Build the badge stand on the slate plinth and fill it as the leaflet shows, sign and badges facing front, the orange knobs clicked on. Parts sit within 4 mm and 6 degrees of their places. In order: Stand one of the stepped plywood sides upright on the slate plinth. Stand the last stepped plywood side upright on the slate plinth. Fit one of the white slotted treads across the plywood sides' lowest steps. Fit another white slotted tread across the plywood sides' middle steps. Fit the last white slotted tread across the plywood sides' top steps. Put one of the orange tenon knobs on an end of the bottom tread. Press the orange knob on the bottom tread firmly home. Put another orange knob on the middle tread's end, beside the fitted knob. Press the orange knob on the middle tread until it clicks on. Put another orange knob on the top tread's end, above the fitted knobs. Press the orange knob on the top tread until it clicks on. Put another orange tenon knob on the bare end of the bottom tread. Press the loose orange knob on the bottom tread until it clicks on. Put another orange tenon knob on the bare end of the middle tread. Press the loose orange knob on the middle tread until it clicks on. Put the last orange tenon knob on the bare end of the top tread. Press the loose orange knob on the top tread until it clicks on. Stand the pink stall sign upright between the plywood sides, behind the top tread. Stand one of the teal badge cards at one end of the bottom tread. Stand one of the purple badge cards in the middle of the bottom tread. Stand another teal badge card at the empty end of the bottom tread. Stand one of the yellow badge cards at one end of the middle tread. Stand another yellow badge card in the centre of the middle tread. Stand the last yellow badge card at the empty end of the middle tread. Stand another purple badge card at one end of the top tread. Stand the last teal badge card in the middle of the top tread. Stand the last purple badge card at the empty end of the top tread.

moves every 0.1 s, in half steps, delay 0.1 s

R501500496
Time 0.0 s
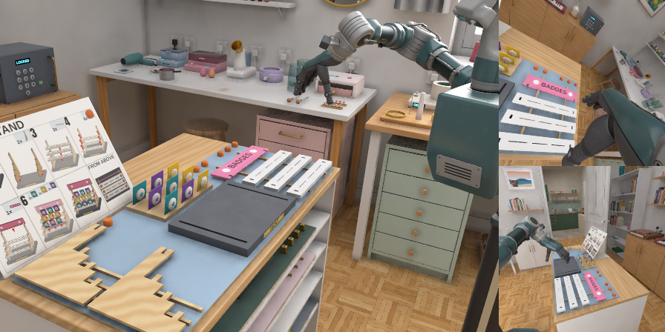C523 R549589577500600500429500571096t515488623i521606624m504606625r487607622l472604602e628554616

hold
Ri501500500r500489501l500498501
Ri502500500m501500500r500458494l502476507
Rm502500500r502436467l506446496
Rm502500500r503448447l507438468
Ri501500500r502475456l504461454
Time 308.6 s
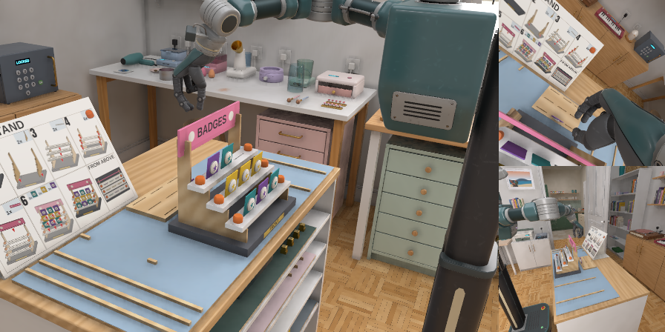C523 R467589528524596487414527542016t515532624i524562625m506562625r490540566l479539559e546528569

R470608514491502477500
R475608511491500477500e457562453
R477606509492500480500e461562448
R480602508492502482500e461564440
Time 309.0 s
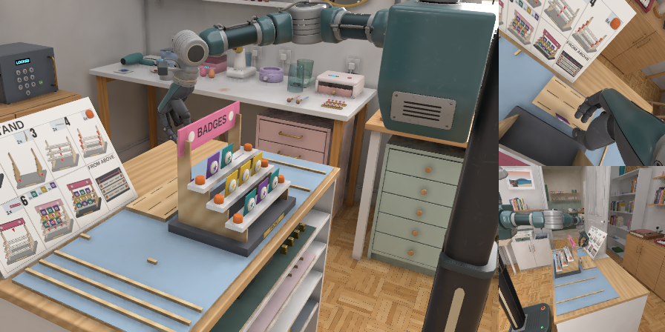C523 R461612531541589479421546540016t515532624i524562625m506562625r490540566l479539559e537542560

R493590503495502487500
R507570497497500493500
R516546493
R514526493
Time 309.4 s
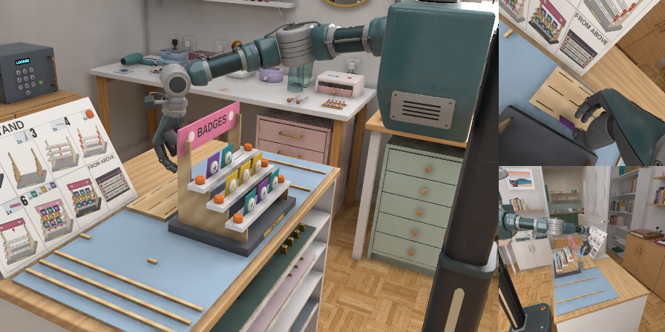C523 R460630531549584476425555538016t515532624i524562625m506562625r490540566l479539559e534552553

R510512494
R503502497
hold
hold
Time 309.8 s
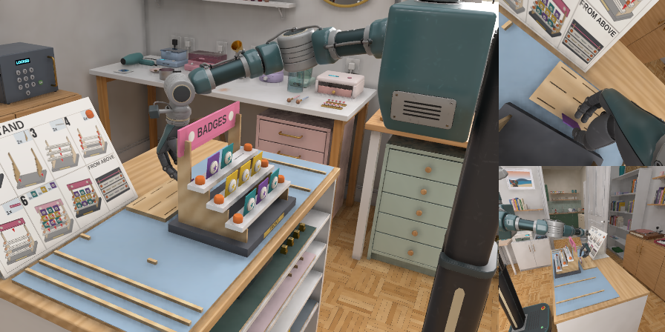C523 R462632531549584476425554538016t515532624i524562625m506562625r490540566l479539559e535553554

R503504497
R508510494
R512520492
R514524491
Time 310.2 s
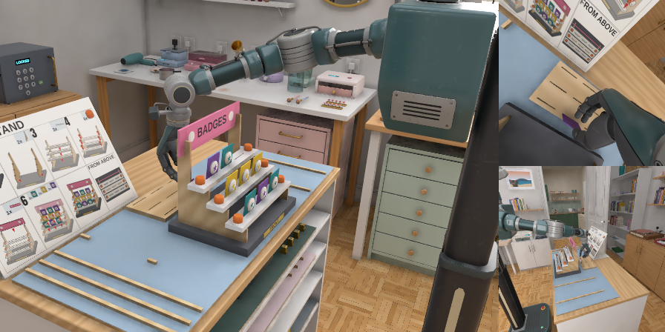C523 R463634530548584476425554538016t515532624i524562625m506562625r490540566l479539559e535554554

R514522491
R510514494
hold
R503500497
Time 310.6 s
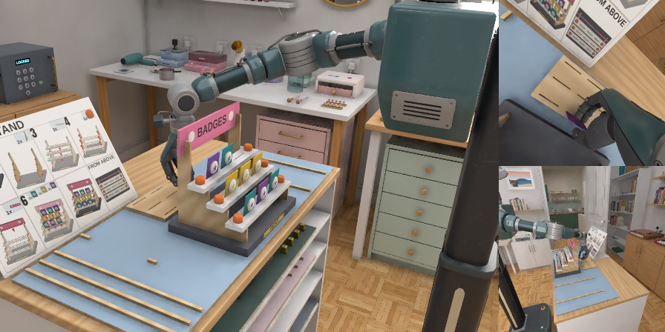C523 R465638529548584476425554538016t515532624i524562625m506562625r490540566l479539559e536556554

Rt500502500i500497500m500497500
Rt500504500i500495500m500495500
Rt500504500
Rt500504500i500495500m500495500
